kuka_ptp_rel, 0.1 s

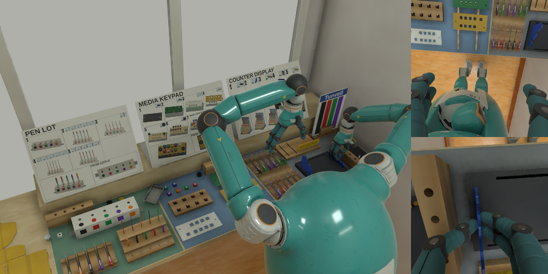R joints 83 95 -98 92 -74 58 101, 414 -500 51, -1 6 -100, 3 100 6, 2, tips 0 -10 145, 12 8 147, -12 9 146. L joints 126 32 -59 99 -61 103 13, 299 -57 392, 0 0 -100, 0 -100 0, 126, tips 0 75 145, 12 -74 147, -12 -74 147. Torso joints 462. Base. Camera -497 682 1259, 69 -36 -63, -46 -89 0

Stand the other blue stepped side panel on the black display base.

R: PTP_REL {A1 0.01, A2 0.03, A3 0.00, A4 0.06, A5 -0.03, A6 0.00, A7 0.04}
R: GRIP(9.3)
R: SET_thumb({thumb_x 0.0, thumb_y -3.2, thumb_z 0.1})
R: SET_index({index_x 0.0, index_y 3.3, index_z 0.1})
R: SET_middle({middle_x 0.0, middle_y 2.8, middle_z 0.0})
L: PTP_REL {A1 0.00, A2 0.03, A3 0.01, A4 0.05, A5 0.01, A6 -0.01, A7 0.03}
